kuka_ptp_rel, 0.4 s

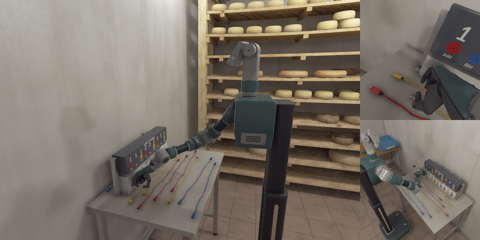R joints 40 19 -63 78 18 -49 67, 612 44 42, 4 32 -95, 100 -2 4, 13, tips 17 27 107, 17 67 107, 6 43 74, -10 41 65, -22 40 58. Torso joints 802. Base. Camera 121 1009 733, 24 -93 -27, -97 -25 -2

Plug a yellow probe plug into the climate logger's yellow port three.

PTP_REL {A1 -1.10, A2 13.00, A3 -2.86, A4 12.54, A5 -0.97, A6 -3.99, A7 -3.99}
SET_ring({ring_x 0.0, ring_y -1.0, ring_z 1.0})
SET_little({little_x 0.9, little_y -1.1, little_z 1.2})
